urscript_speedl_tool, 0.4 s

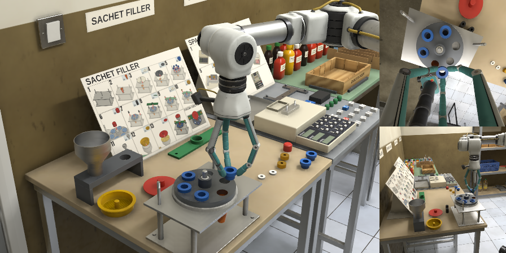R 89 599 987, 0 100 0, 77 0 63, 26, tips 0 -20 199, 16 10 199, -17 10 199. Base. Camera 776, 0 44 90, 100 1 0

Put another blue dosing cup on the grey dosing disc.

speedl(in_tool([-0.007, -0.031, 0.054, 0.00, 0.00, -0.02]), a=5)
rq_move(238)
set_thumb([0.000, -0.003, 0.003])
set_index([0.001, -0.004, -0.003])
set_middle([0.000, 0.000, 0.000])
set_base([0.000, 0.000, 0.000])
